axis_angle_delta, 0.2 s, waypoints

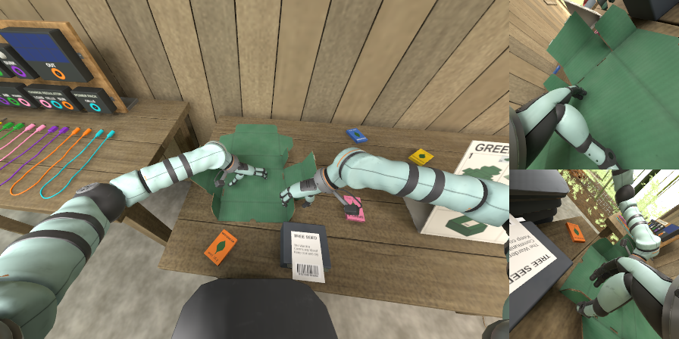R 376 -121 91, 0 0 -100, 12 99 0, 40, tips 13 12 105, 18 67 105, 4 63 105. L 515 26 -2, 1 -2 -100, -23 97 -2, 81, tips 14 31 89, 18 -110 90, 3 -111 91. Base. Head 0 44. Camera 149 0 557, 61 0 -79, 0 -100 0

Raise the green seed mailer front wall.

right position: 0.1 0.0 -2.2; rotation: -0.94 0.28 0.21 0.3; gripper: 2.2; thumb: 0.0 1.0 0.0; index: 0.0 -1.2 0.0; middle: 0.0 -0.8 0.0
left position: -0.1 0.2 -1.1; rotation: 0.90 0.43 0.00 2.3; thumb: 0.1 -0.1 0.1; index: 0.0 -0.1 0.0; middle: 0.0 1.2 0.7
base: 0.0 0.0 0.0
